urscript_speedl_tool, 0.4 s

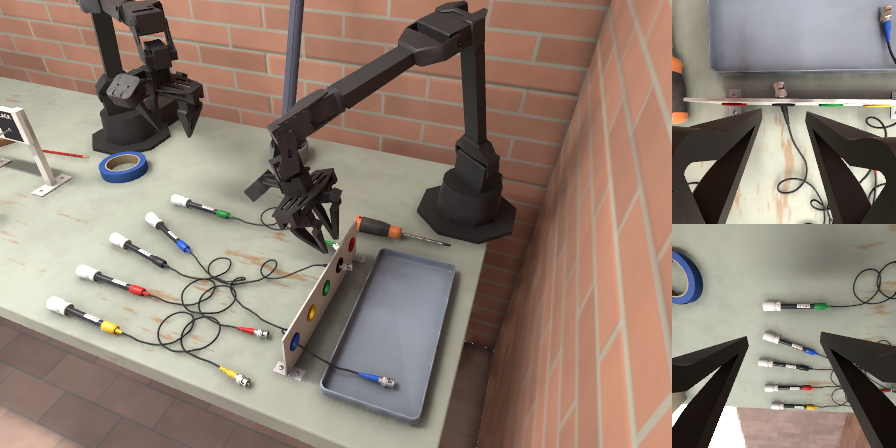R -321 421 829, -4 100 7, 94 6 -35, 66. L -18 527 613, 33 93 -16, -42 -1 -91, 40. Camera 628, 0 62 78, 100 0 0

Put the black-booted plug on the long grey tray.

speedl(in_tool([0.000, 0.000, 0.000, 0.00, 0.00, 0.00]), a=5) # right
rq_move(0) # right
speedl(in_tool([0.078, -0.001, -0.012, 0.01, -0.65, -0.04]), a=5) # left
rq_move(101) # left
